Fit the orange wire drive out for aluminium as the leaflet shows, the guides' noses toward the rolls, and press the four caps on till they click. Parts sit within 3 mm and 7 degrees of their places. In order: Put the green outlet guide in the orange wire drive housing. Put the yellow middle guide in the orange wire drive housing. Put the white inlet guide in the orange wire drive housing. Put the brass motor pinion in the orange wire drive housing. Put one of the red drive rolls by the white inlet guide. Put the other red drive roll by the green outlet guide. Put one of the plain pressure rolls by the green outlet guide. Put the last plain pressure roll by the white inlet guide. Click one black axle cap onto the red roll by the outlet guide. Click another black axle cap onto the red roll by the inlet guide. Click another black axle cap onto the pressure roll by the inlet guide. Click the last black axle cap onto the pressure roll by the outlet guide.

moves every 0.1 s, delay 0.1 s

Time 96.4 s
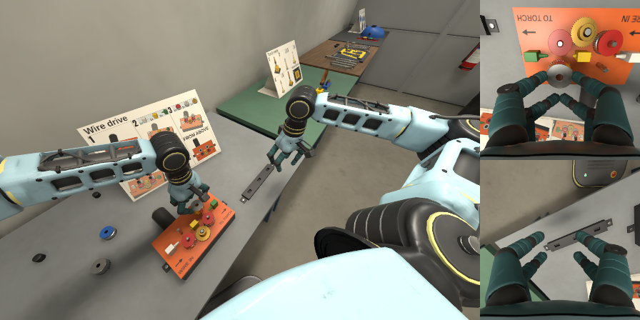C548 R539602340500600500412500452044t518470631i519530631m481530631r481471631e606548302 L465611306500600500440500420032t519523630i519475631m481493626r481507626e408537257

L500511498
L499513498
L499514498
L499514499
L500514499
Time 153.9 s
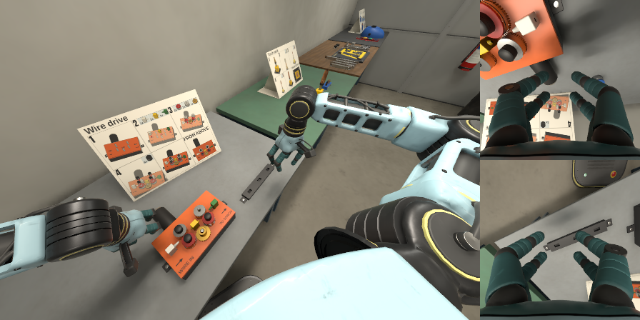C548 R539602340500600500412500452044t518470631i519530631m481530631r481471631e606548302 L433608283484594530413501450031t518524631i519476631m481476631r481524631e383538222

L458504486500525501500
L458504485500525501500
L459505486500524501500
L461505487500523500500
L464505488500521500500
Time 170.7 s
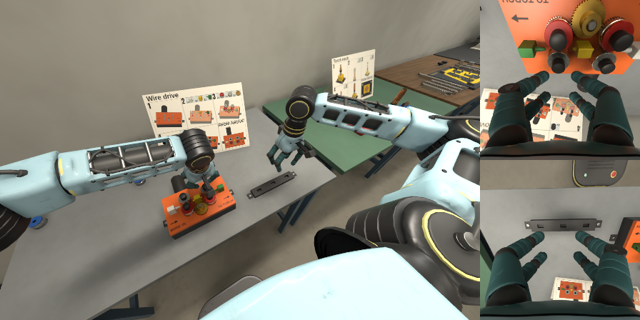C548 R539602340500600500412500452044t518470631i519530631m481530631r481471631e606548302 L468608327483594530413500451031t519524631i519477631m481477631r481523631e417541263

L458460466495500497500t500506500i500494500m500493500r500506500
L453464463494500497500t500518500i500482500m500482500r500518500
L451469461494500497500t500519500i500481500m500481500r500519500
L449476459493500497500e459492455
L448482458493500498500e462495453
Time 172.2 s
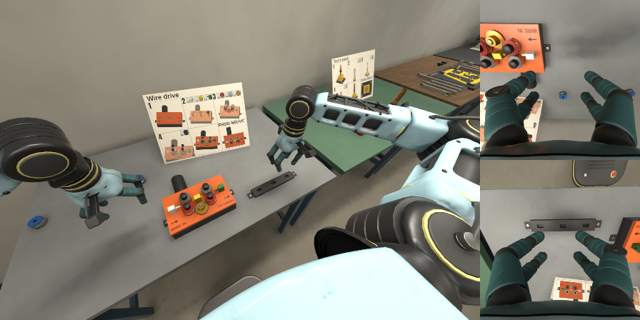C548 R539602340500600500412500452044t518470631i519530631m481530631r481471631e606548302 L428589295492598515413500451070t519543631i519457631m481457631r481543631e385535226

hold
hold
hold
hold
hold
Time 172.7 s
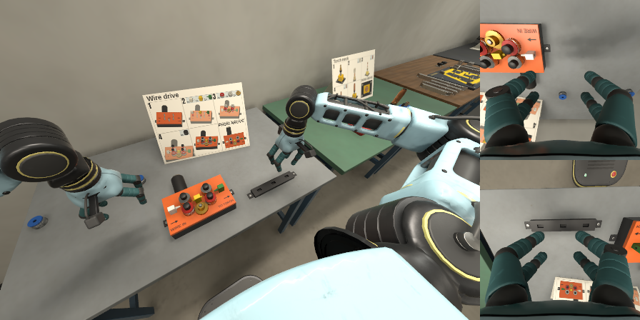C548 R539602340500600500412500452044t518470631i519530631m481530631r481471631e606548302 L428589295491598515413500451070t519543631i519457631m481457631r481543631e385535226

hold
hold
hold
hold
hold
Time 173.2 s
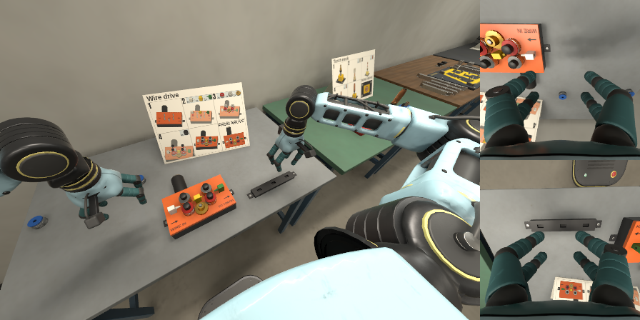C548 R539602340500600500412500452044t518470631i519530631m481530631r481471631e606548302 L428589295491598515413500451070t519543631i519457631m481457631r481543631e385535226

done
